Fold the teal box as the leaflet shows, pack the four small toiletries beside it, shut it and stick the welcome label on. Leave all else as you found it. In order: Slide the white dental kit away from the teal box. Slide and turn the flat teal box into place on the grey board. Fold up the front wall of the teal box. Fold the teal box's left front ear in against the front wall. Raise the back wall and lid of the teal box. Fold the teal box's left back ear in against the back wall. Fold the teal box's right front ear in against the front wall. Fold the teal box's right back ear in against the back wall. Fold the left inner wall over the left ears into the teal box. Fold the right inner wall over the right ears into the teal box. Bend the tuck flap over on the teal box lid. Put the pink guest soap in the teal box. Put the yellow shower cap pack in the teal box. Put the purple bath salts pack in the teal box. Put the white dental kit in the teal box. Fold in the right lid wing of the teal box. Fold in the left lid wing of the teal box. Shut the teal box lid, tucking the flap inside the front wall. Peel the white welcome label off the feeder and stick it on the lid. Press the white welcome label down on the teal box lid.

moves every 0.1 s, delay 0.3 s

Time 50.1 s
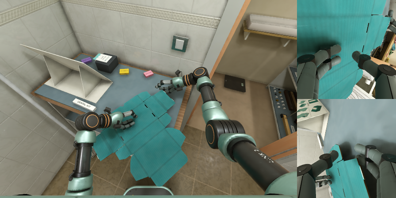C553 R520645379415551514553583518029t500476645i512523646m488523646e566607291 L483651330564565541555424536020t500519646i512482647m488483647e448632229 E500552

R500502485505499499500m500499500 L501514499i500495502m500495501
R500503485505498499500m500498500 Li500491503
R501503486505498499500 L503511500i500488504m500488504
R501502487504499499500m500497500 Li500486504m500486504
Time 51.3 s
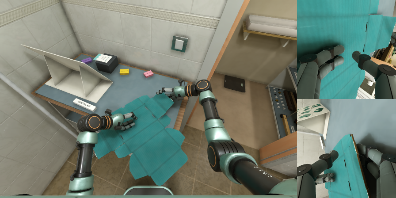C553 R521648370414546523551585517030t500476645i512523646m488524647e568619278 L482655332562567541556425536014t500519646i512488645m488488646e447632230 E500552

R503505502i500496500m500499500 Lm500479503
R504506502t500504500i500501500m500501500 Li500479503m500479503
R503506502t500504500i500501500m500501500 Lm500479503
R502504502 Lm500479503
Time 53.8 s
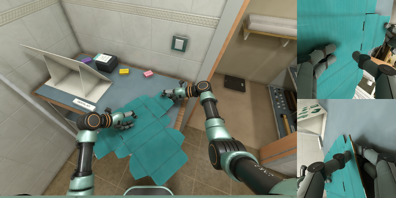C553 R522651371414546523550585517000t500502641i512515645m488515644e569618278 L483651331562567541556426536034t500519646i512468649m488469650e448632230 E500552

R523501488499512502500 L505498497500509500500i500515497m500516497
R522501488499511502500 L505499498500509500500
R521502486499511502500 L505498497500510500500i500504499
R521501485500512502500 L505498497500510500500
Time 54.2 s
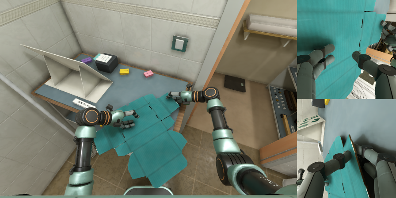C553 R532651367418546536551585508000t500502641i512515645m488515645e575623267 L485648329568566532560425529029t500519646i512474648m488473649e447632234 E500552

R520502484500511503500 L505498497501509500500
R518502484499510505500 L505497496500509500500
R517504486498510506500 L505498497500510500500
R516506487499509507500 L505498498500510500500
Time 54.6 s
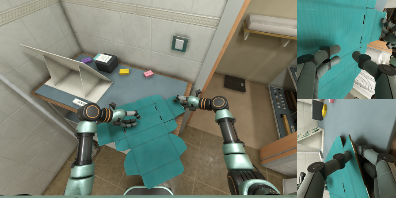C553 R542652362425544549550587498000t500502641i512515645m488515645e582627253 L487647328572566522563425520021t500519646i512481647m488481647e447632239 E500552

R514507488499508508500 L506498497500509500500
R513506488499508509500 L506498497500509500500
R512506487499507510500 L505498497500510500500
R511507487499507510500 L505497497500510500500
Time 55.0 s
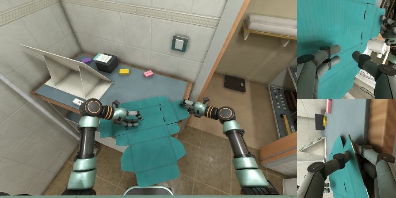C553 R548653357428540557543590490000t500502641i512515645m488515645e589627242 L489647327574566513565425512021t500519646i512482647m488481647e447631244 E500552

R511508488499507510500 L505498497500509500500
R510506489500506509500 L504498497500508500500
R506504493 L503498498500505500500
hold
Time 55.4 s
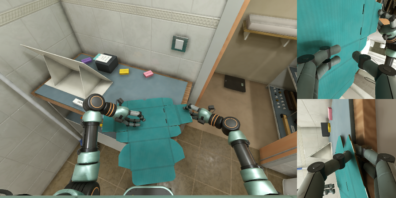C553 R555657351430530565527595484000t500502641i512515645m488515645e593626234 L492646326575566501566425501021t500519646i512482647m488481647e450630249 E500552

R499499499500501500500
hold
hold
hold
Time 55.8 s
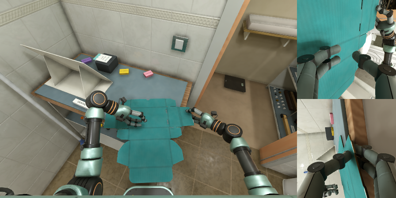C553 R558658349432525569518597483000t500502641i512515645m488515645e594625231 L494645325575566495566425496021t500519646i512482647m488481647e451629252 E500552

hold
R499498498
hold
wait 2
R499497499t500511494i500487495m500490496 L499500494
